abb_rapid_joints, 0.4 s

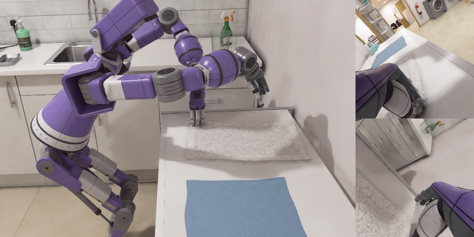R joints 135 33 -95 66 111 -55 -58, 698 -130 153, 42 -12 -90, 20 98 -4, 96, tips 15 -12 123, 21 106 124, 4 106 125, -13 107 122. L joints 153 17 -136 106 -11 19 109, 445 -58 17, 0 -8 -100, 3 100 -8, 2, tips 14 -35 125, 21 -54 125, 4 -52 125, -13 -48 122. Torso joints 339. Camera 376 -1399 712, 0 89 -45, 100 -2 -3
T_ROB_R: MoveAbsJ [135.3,33.3,-95.0,65.7,110.6,-55.5,-58.1], vmax, fine, tool0;
T_ROB_R: g_MoveTo 96.0;
T_ROB_R: Set_thumb [15.0,-12.1,123.1];
T_ROB_R: Set_index [21.1,105.7,124.2];
T_ROB_R: Set_middle [4.0,106.4,125.3];
T_ROB_R: Set_ring [-12.5,106.7,121.6];
T_ROB_L: MoveAbsJ [152.6,17.0,-136.3,106.4,-11.4,18.7,109.0], vmax, fine, tool0;
T_ROB_L: g_MoveTo 2.3;
T_ROB_L: Set_thumb [14.0,-35.5,125.0];
T_ROB_L: Set_index [20.8,-53.7,125.1];
T_ROB_L: Set_middle [4.3,-51.8,125.2];
T_ROB_L: Set_ring [-12.7,-48.0,121.6];
Set_torso [339.2];

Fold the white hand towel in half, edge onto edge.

T_ROB_R: MoveAbsJ [131.7,28.8,-93.4,61.0,110.5,-53.3,-62.5], vmax, fine, tool0;
T_ROB_R: g_MoveTo 83.4;
T_ROB_R: Set_thumb [15.0,-0.8,124.2];
T_ROB_R: Set_index [21.1,94.4,125.3];
T_ROB_R: Set_middle [4.0,93.9,125.3];
T_ROB_R: Set_ring [-12.5,94.1,121.6];
T_ROB_L: MoveAbsJ [155.5,18.7,-137.4,111.9,-11.2,16.6,109.6], vmax, fine, tool0;
T_ROB_L: g_MoveTo 0.0;
T_ROB_L: Set_thumb [17.0,-53.7,118.7];
T_ROB_L: Set_index [20.1,-44.8,121.8];
T_ROB_L: Set_middle [4.8,-46.3,123.3];
T_ROB_L: Set_ring [-12.4,-46.9,121.9];
